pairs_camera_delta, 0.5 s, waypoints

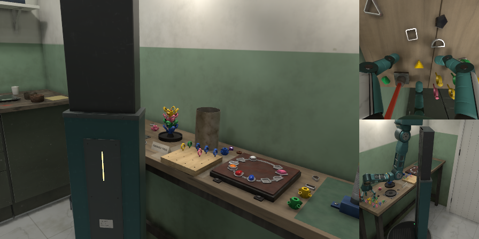R -279 -2 1388, -3 96 27, -94 7 -33, 84, tips 0 -57 153, 40 23 152, -42 24 153. Base. Camera 1254, 3 -96 -27

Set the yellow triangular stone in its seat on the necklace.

position x=+1 y=+0 z=+0 rotation rx=+0.0 ry=+0.0 rz=-0.1 grip=-42 thumb thumb_x=+0 thumb_y=+21 thumb_z=-11 index index_x=-20 index_y=-11 index_z=-16 middle middle_x=+20 middle_y=-12 middle_z=-16 | base forward=-1 left=+0 turn_left=+0.0
